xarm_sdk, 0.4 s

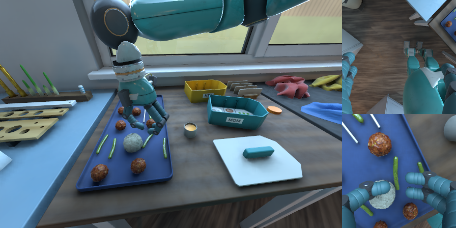R 379 -186 43, -12 -5 -99, -91 -39 13, 20, tips 0 -20 130, 12 16 131, -12 16 131. L 298 239 424, 0 0 -100, 0 -100 0, 126, tips 0 75 145, 12 -74 147, -12 -74 147. Base. Head -46 36. Camera 169 -63 266, 57 -58 -58, -72 -70 0
right.set_servo_cartesian([378.9, -186.1, 42.7, 172.5, -0.2, -67.0])
right.set_gripper_position(133)
right.move_thumb(0.0, -20.5, 129.8)
right.move_index(11.5, 16.4, 131.0)
right.move_middle(-11.5, 16.4, 130.7)
left.set_servo_cartesian([298.2, 239.0, 424.2, -179.9, -0.1, 0.0])
left.set_gripper_position(850)
left.move_thumb(0.0, 75.1, 145.4)
left.move_index(11.5, -74.1, 146.5)
left.move_middle(-11.5, -74.1, 146.5)
base.move(0.0, 0.0, 0.0)
head.move(-45.8, 35.6)

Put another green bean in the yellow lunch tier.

right.set_servo_cartesian([381.4, -188.2, 3.3, 173.0, -0.1, -67.3])
right.set_gripper_position(120)
right.move_thumb(0.0, -18.3, 129.8)
right.move_index(11.5, 15.9, 130.0)
right.move_middle(-11.5, 17.4, 130.6)
left.set_servo_cartesian([298.2, 239.0, 424.3, -179.9, -0.1, 0.0])
base.move(-0.2, 0.0, 0.0)
